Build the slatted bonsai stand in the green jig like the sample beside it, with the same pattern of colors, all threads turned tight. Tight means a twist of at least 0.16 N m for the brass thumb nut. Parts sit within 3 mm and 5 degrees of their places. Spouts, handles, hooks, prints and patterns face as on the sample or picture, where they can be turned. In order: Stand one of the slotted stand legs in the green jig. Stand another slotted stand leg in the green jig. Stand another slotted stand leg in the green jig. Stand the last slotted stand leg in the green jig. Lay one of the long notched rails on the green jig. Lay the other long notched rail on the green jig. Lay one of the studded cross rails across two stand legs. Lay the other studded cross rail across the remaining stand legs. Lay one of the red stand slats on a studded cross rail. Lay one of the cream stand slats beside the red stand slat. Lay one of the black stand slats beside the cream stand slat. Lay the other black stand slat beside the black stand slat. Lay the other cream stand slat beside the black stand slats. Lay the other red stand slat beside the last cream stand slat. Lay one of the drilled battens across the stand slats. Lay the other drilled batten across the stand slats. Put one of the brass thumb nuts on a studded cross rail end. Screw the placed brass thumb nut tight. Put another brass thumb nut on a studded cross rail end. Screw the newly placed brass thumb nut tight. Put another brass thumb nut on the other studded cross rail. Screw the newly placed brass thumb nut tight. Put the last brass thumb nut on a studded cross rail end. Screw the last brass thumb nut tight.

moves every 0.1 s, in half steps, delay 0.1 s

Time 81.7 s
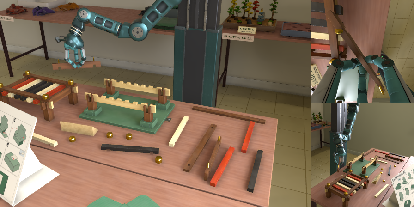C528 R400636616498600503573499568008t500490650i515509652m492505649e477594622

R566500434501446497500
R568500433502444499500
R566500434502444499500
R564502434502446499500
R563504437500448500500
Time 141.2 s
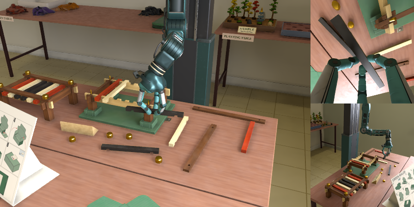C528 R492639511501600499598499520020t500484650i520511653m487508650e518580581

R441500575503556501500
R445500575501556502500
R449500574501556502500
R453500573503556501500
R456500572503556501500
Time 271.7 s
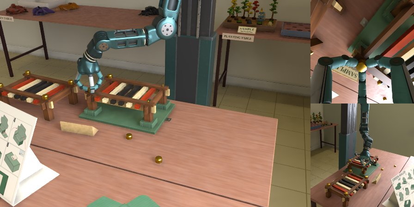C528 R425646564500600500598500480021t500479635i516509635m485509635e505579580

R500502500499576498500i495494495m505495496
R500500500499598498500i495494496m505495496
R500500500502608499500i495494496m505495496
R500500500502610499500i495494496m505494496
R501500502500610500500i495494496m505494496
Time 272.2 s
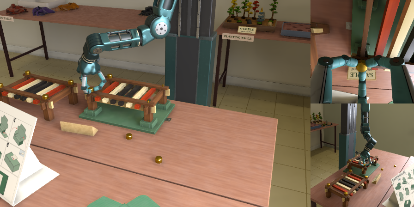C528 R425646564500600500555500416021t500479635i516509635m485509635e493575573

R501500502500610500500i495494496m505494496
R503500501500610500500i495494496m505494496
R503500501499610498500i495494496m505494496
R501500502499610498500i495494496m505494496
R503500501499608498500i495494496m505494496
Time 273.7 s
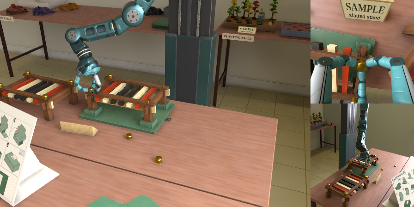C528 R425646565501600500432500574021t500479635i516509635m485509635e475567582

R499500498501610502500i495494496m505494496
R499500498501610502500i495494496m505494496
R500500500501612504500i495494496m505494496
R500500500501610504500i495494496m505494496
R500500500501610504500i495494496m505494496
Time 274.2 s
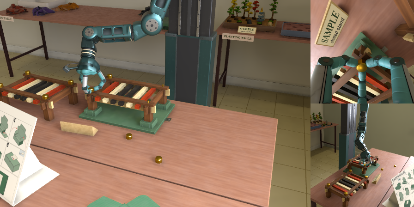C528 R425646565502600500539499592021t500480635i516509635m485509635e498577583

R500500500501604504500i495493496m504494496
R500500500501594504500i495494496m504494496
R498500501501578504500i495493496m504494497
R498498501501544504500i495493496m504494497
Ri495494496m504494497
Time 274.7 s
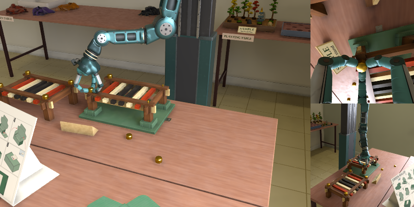C528 R425646565501600499593499536021t500480635i516509635m485509635e506579582

R498498501501502502500i495493496m504494496
Ri495493496m504494496
Ri495493496m504494496
Ri495493496m504494497
Ri495493496m504494497
Ri495493496m504494497
R498498501i495493496m504494497
Ri495493496m504494496
Ri495493496m504494496
Ri495493496m504494496
Ri495494496m504495497
R498498501500498500500t500502499i498497498m502498498
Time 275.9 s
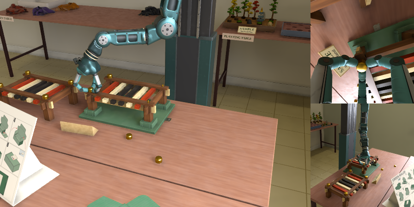C528 R425646565500600500595500531021t500480635i516509636m485509636e506579582

R498498501500496500500t500499500i500500501m499500500
R500500500500496500500i501501500
R500500500500494500500t500498500i502501500m499501500
R500500500500470500500t500498500m498501500
R500500500500436500500t500496500i503502500m497502500
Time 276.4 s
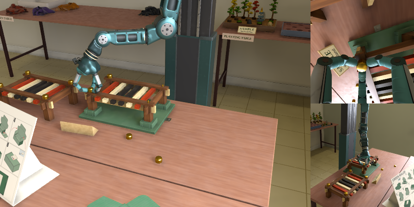C528 R425646565500600500591500541026t500477636i518510636m483510636e506579582

R500500500500414500500i504503500m495503500
R500500500500402500500
R498500501500396500500m497502500
R498500501500396500500t500499501
R498500501500396500500
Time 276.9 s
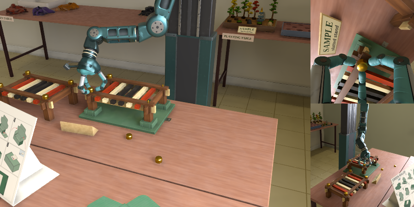C528 R425646565500600500534500594035t500474636i522513636m478513636e497577583

R500498500500394500500
R500498500499394498500i501500500
R500500500499394498500
R500500500500394500500
R499498498500394500500
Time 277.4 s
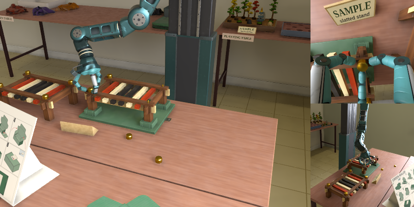C528 R425646565500600500439500579036t500473637i523513636m477513636e479570583

R499498498500394500500
R499498498500396500500
R499500498502396499500
R499500498502394499500
R502500499500394500500
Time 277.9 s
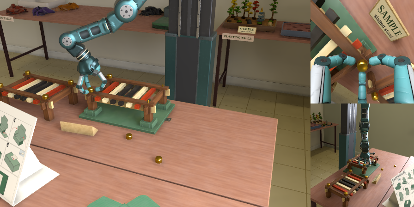C528 R425646565500600500400500492036t500473637i523513636m477513636e466560575

R502498499500396500500
R502500499500396500500
R500500500500394500500
R500500500501394502500
R502500499501396502500
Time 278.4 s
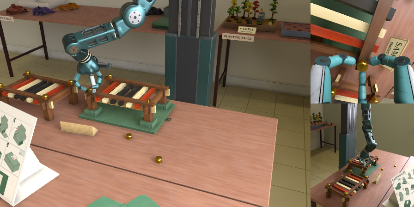C528 R424646565500600499461499408036t500473637i523513636m477513636e477567569

R502500499500396500500
R502500499500394500500
R503500501501394502500
R503500501501396502500
R502500499501412502500
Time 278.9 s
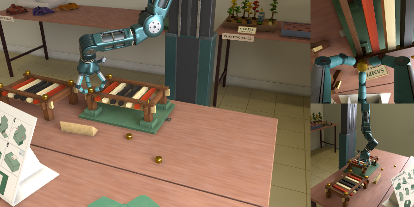C528 R425646565500600500547499412036t500473637i523513636m477513636e491574573

R500500500501452502500
hold
hold
hold
hold
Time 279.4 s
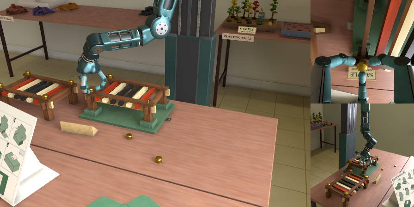C528 R425646565500600500572500431036t500473637i523513636m477513636e498577576

R503500501
R504502501
hold
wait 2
R500500500499502498500t500505500i496498500m504498500
R500500500500504500500t500510500i492495500m508495500
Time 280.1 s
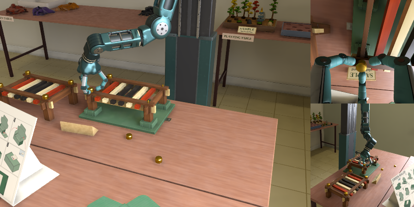C528 R425646565500600500572500430036t500473637i523513636m477513636e498577576

R500500500500506500500
R502500499500512500500t500501499i498499499m502499499
R502500499500546500500t500501497i497498497m503498496
R502500499499584498500i498499497
R500500500499602498500i498499498
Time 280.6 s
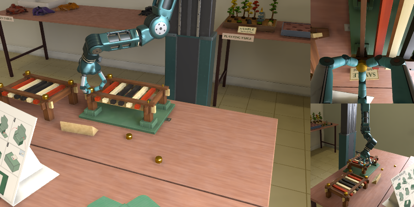C528 R425646565500600499551500414023t500479636i516509635m483510635e493575573

R500500500502606499500t500503498i498499498m504498498
R500498500502606499500i497498498
R500498500500606500500m505497498
R501498502500606500500t500505498i495497498m506496497
R501498502499604498500
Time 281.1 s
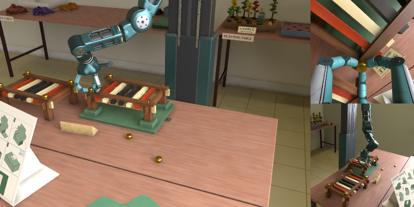C528 R425646564499600500456499410022t500480635i516509634m483510635e475566569

R501498502499604498500m506496497
R501498502500606500500
R501500502500606500500i495497497
R501500502500606500500
R501500502500606500500
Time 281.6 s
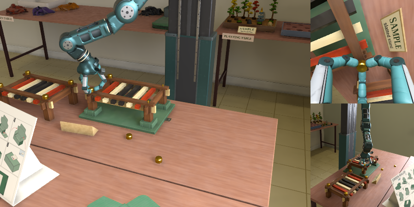C528 R425646564500600500401500488022t500480635i516509635m483510635e466560574

R501500502498604501500
R501500502499604503500
R503500501501606502500
R503500501501606502500
R503502501499606503500
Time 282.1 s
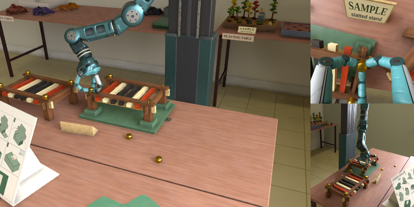C528 R425646565500600501428500569022t500480636i516509635m484509635e474567581

R502502499499608503500
R502500499501608502500
R502500499501606502500
R502500499501606502500
R502500499501606502500
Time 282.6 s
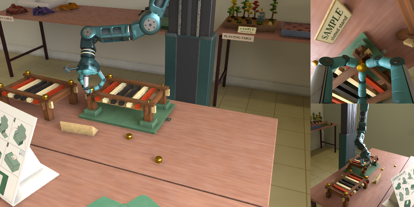C528 R425646565501600500519500598021t500480636i516509635m484509635e492576584

R502500499501606504500
R502500499503600503500i495496496
R500500500503592503500i495496496
R500500500501566504500i495496497
R500498500501530504500i495496497
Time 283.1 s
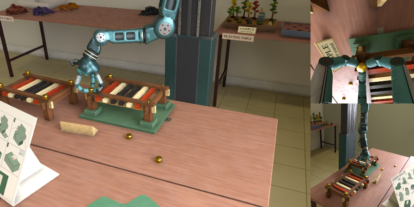C528 R425646565502600499590499543021t500480635i516509635m484509635e505579582

Ri495495497
Ri495495497
Ri495496497m505497497
R500500500501498502500t500502499i498498498m502498498
R500500500501496502500t500499500i500500499m501500500
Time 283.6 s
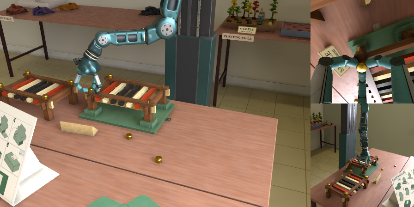C528 R425646565501600499595500530021t500480636i516509635m484509635e506579582

R500500500501494502500i501501500m499500500
R500500500500494500500t500498500i501501500m499501500
R500500500502472499500t500498500i502501500m498501500
R500500500502440499500t500497500i503502500m497502500
R498498501500418500500t500496500i504502501m495503501
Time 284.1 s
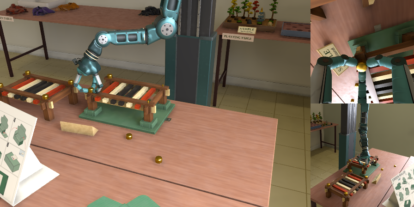C528 R425646564500600500589499546027t500477636i518511635m482510635e505579582

R499498503498404501500i504502501
R498500501498396501500
R498500501500394500500i502501501
R498498501500396500500
R498498501500396500500
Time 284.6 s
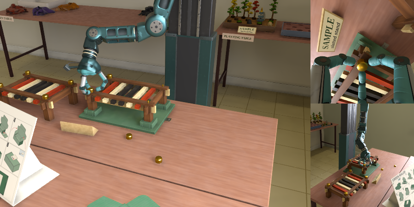C528 R425646565500600500517500599036t500473636i522513636m478513636e491575584

R497500499500394500500
R499500498500394500500
R500498500500394500500
R500498500499396498500
R499500498499396498500
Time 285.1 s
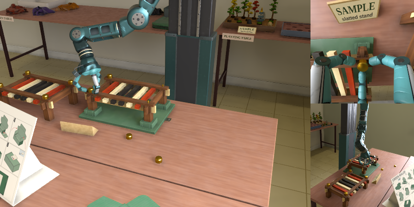C528 R425646565499600500433499575036t500473636i523513636m478513636e477568582

R499500498500396500500
R499498498500396500500
R501498497500396500500
R502498499500394500500
R500500500500394500500
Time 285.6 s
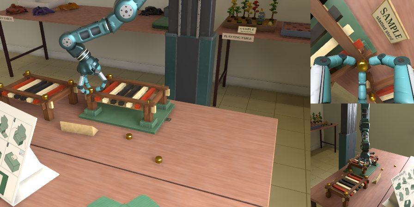C528 R425646565500600499401500486036t500473636i523513636m478513636e466560574

R500500500501396502500
R502500499501396502500
R502500499503394501500
R502500499502396499500
R502500499500396500500
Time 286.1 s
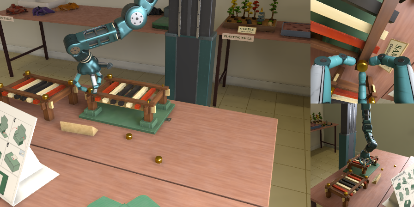C528 R425646565500600499458499409036t500473636i523513636m478513636e477567569

R500500500500396500500
R503500501501394502500
R503500501501394502500
R503500501500408500500
R500500500500448500500
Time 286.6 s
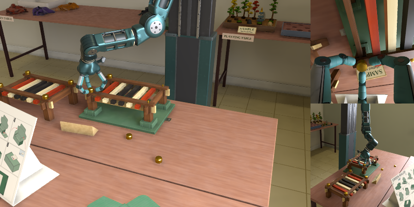C528 R425646565500600500560500420036t500473636i523513636m478513636e497577575

R500500500
hold
hold
R502502499500504500500t500504500i497498500m503498500
Rt500510500i492495500m508495500
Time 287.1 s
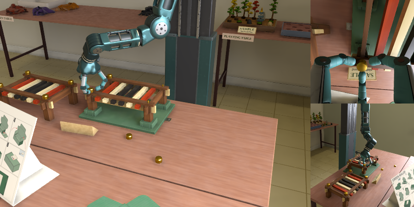C528 R425646565500600500571500429036t500473636i523513636m478513636e498577575

R500500500500506500500t500501500i499499499m501499499
R500500500500514500500t500502499i497498498m503498498
R500500500500548500500t500503497i496498496m505497496
R500498500500584500500i494497497
R500500500500600500500t500503499i497498499
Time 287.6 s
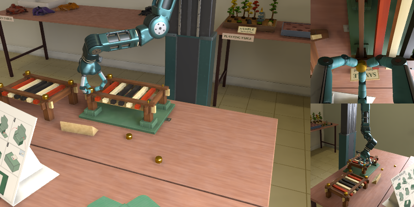C528 R425646565500600500556500417025t500479635i517510635m482510635e495576574

R500500500500604500500t500503499i498499499
R500498500500606500500i497498498m505497497
R500500500499604498500t500503498
R501500502499604498500t500505498i495497498m507496497
R501498502499604498500
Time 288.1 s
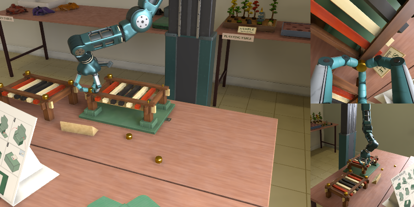C528 R425646564500600499455499411022t500480635i515509634m483510635e475565569

R501498502500606500500
R501500502500606500500
R501500502500604500500
R503500501500604500500
R503500501500606500500
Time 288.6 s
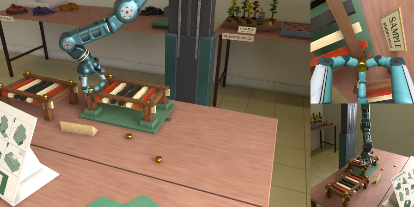C528 R425646564500600500401500488021t500480636i515509634m483510636e466560574

R503502501498606501500
R503502501498606501500
R503502501500604500500
R503502501501606502500
R503502501501606502500
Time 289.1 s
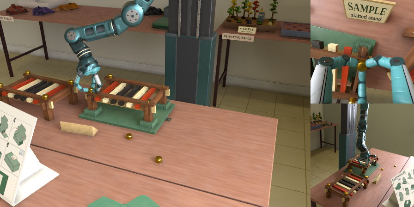C528 R425646565501600500436500576021t500480636i516509635m484510636e477569582

R503502501501606502500
R503502501501606502500
R502502499501606502500
R502502499501606502500
R502502499501606504500
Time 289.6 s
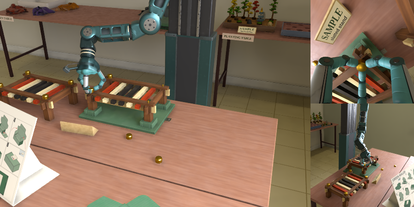C528 R425646565502600500519500598021t500480636i516509635m484509636e492576584

R502502499501604504500
R502502499501598504500
R502502499503592503500
R499500498501566504500
R499500498501528504500
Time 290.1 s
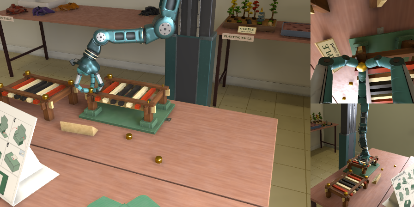C528 R425646565501600499591499542021t500480636i516509634m484509635e505579582

hold
R500500500
Rm505496497
Rt500502499i498498499m502498499
R500500500501496502500t500499500i499500500m501500500
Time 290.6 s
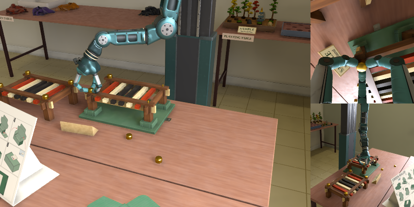C528 R425646565500600500595500531021t500480636i516509635m484509636e506579582

R500500500500494500500i501501500m499500500
R500500500500494500500t500499500i502501500m498501500
R500500500502474499500t500498500i502501500m498501500
R500500500502442499500t500497500i503502500m497502500
R500500500500418500500t500495500i504503501m495503500
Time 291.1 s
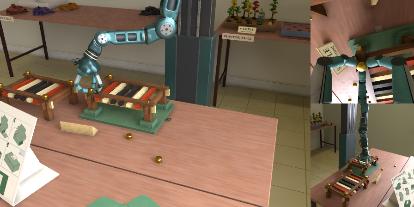C528 R425646564501600500585499552028t500476636i518511635m481511636e505579582

R499500503498404501500t500497500i504502501
R497498503499398503500i503502501
R498498501499396503500m499501501
R497500499500394500500
R497500499500394500500
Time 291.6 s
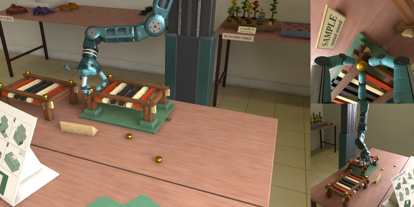C528 R425646565500600500518500598036t500473636i522513636m477513636e495577584

R498498501500396500500
R500500500500396500500
R500500500501396497500
R500498500501396497500
R499498498500396500500
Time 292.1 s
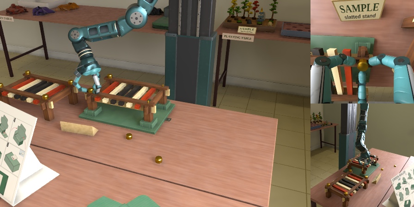C528 R425646565500600500421500562036t500473636i522513636m477513637e473566581

R499500498500396500500
R499498498500396500500
R499498498500396500500
R502500499500396500500
R502500499500396500500
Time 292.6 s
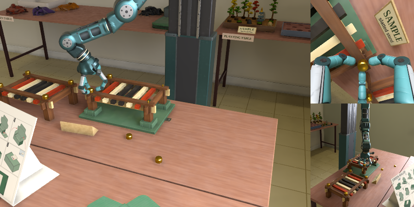C528 R425646565500600500402500478036t500473636i522513636m477513637e466560574

R502500499500396500500
R500500500501396502500
R500500500501396502500
R502500499502396499500
R502500499502396499500
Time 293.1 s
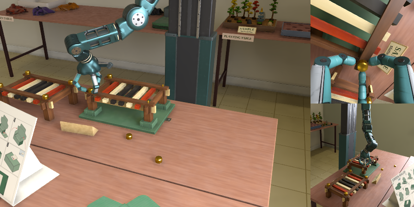C528 R425646565500600499464499407036t500473636i522513636m477513637e476566569

R502500499501396502500
R502500499501396502500
R503500501500396500500
R503500501500410500500
R501500502501448502500
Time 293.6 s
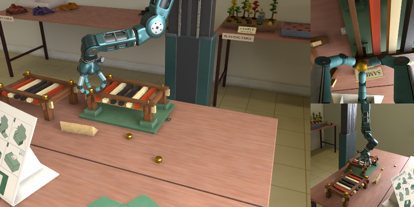C528 R425646565500600500557500418036t500473636i522513636m477513637e494575573

hold
hold
hold
hold
R502500499499502498500t500504501i497498501m504498500
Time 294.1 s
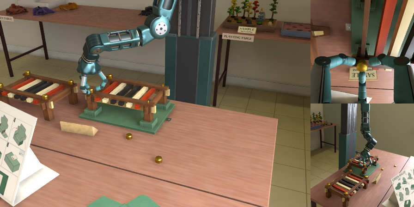C528 R425646565500600500568500427036t500473636i522513636m477513637e498577575

R502500499499504498500t500505501i496498501m505497500
R500500500500506500500t500505500i496498500
R500500500500514500500t500504500i495497500m505497500
R499500498500546500500t500503500i495497500m501500500
R500500500500582500500t500498500
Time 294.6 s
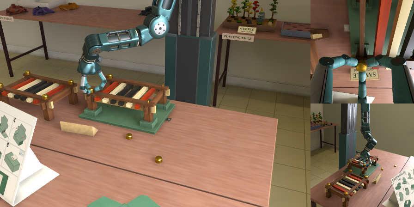C528 R425646564500600500554500416024t500479637i516509637m482510637e495576574

R500500500500600500500i495497499
R498500501500604500500t500501499i499499499m502499499
R498498501500604500500t500510495i489494492m513493492
R498498501499604498500t500517489i480489482m522487482
R499500503499604498500t500520485i476486475m527485474
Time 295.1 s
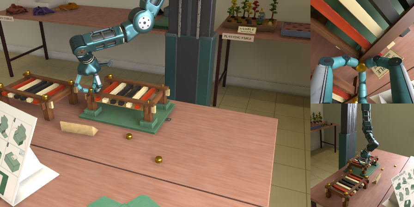C528 R425646564499600500462499407021t500480636i513508636m482510637e478567569

R499498503499604498500i476486476m527485475
R501498502499604498500
R501500502499604498500
R501500504497606499500
R501500504498606501500
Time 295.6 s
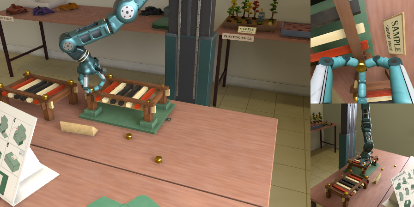C528 R425646564500600501405500470020t500481636i513508636m482510637e467560571

R503502503498604501500
R503502503498604501500
R503502503498606501500
R504502501498606501500
R504502501498606501500
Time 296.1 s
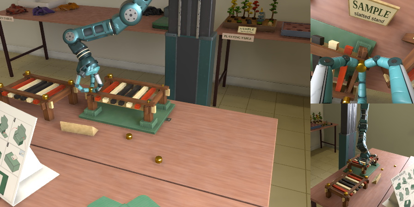C528 R424646565500600501421500562020t500481636i514508636m482510637e471564580

R504502501498606501500
R506502500499608503500
R504502499501608502500
R504502499500608500500
R505502496499608503500
